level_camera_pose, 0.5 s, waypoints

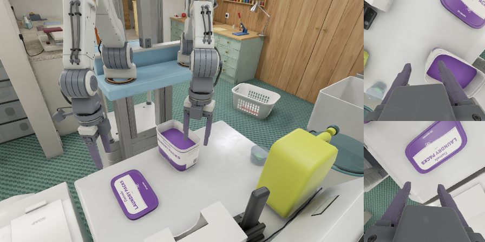R -221 463 458, 5 100 2, -10 2 -99, 54. L 59 426 508, -1 100 -2, -95 0 32, 54. Camera 595, 2 58 82, 100 -3 0
R445616364505600502490502401054 L515606377499600498405500532054

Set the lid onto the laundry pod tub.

R448628355507600503529501404054 L491619370497600498423499564054
